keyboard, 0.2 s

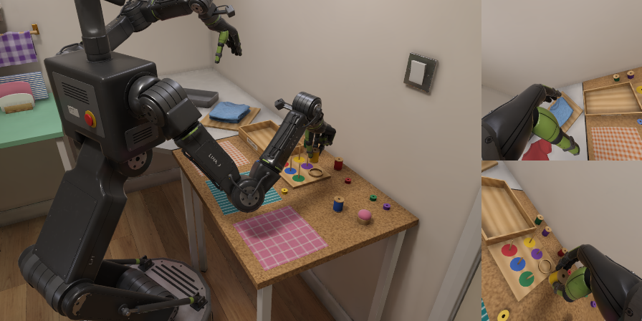R 228 602 1033, -1 100 -2, 63 2 77, 22, tips 15 27 124, 24 63 125, 6 65 125, -10 42 56, -22 41 51. L -49 366 1304, 0 100 0, -62 0 -79, 96, tips 15 12 123, 21 -106 124, 4 -106 125, -13 -107 122, -28 -104 102. Base. Camera 731, -1 52 85, 100 1 0

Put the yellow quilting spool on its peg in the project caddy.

R> a5 f1 w40 x14
